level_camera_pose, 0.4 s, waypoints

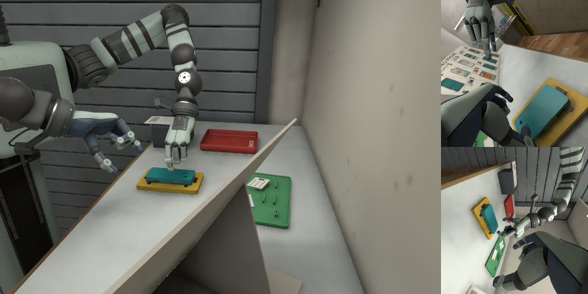R -176 236 476, 63 76 -17, 43 -16 89, 40, tips 13 3 104, 13 75 105, 5 37 63, -8 34 56. L -104 316 601, 0 100 0, 14 0 99, 36, tips 13 -6 94, 13 -72 95, 6 -37 62, -8 -34 55. Base. Camera 376, 0 41 91, 100 -1 0
R456559369563576483543484589040t500500500i500500500m500500500r500500500 L474579400500600500514500599036t500500500i500500500m500500500r500500500 B500500500

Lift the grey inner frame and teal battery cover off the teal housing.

R452580402576564490513500599039r501500500 L473581400500600499513501599036t500501500
